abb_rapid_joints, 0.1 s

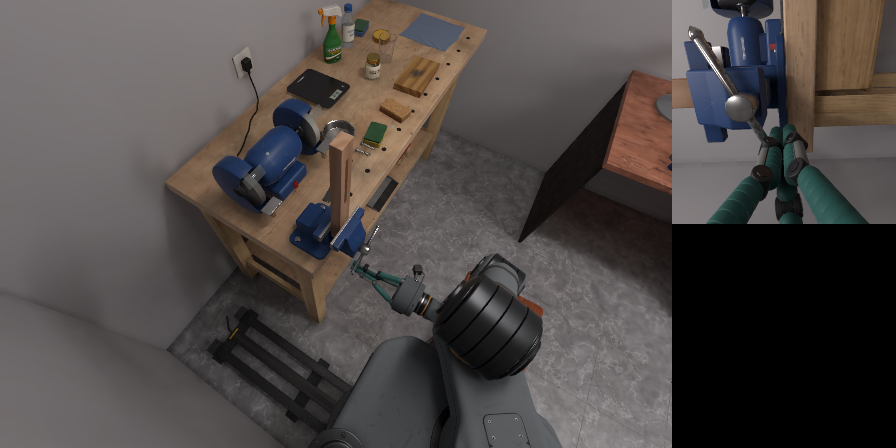R joints -36 48 129 70 45 104 -2, 336 357 885, -2 100 1, 65 2 -76, 2. Torso joints 946. Base. Camera -3 206 1764, 42 27 -87, 55 -84 0
MoveAbsJ [-36.2,47.8,129.4,69.6,45.2,104.2,-1.8], vmax, fine, tool0;
g_MoveTo 1.9;
Set_torso [946.4];
Set_base [0.0,0.0,0.0];

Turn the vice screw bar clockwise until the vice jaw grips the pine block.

MoveAbsJ [-36.1,47.8,129.5,69.3,45.2,104.3,-1.6], vmax, fine, tool0;
g_MoveTo 0.0;
